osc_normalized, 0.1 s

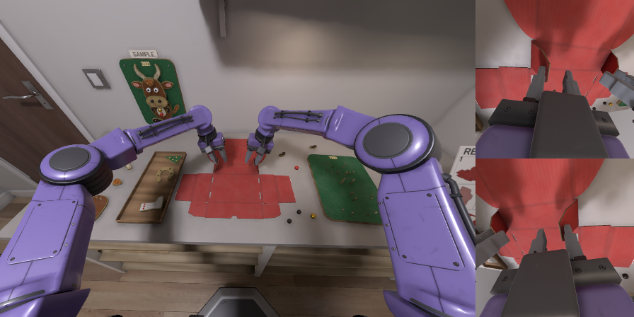R 612 -61 72, 1 26 -97, -2 -96 -26, 35. L 615 77 73, 0 -26 -97, -2 -97 26, 35. Base. Head 0 45. Camera 131 0 563, 71 0 -71, 0 -100 0

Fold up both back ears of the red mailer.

[-0.102, -0.078, 0.013, -0.039, 0.003, 0.001, 0.25, -0.098, 0.086, 0.019, 0.028, -0.010, -0.001, 0.25, 0.000, 0.000, 0.000, 0.000, 0.000]
